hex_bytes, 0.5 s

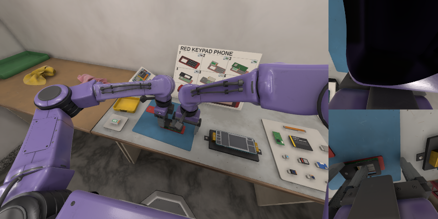R 100 479 311, 1 100 0, 94 -1 -35, 93. L -4 468 350, 0 100 0, -35 0 -94, 48. Base. Head 11 48. Camera 505, 0 74 67, 100 0 0

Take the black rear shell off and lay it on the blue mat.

80582B5AC8928058020007F87FB80380080080098B801800804800800
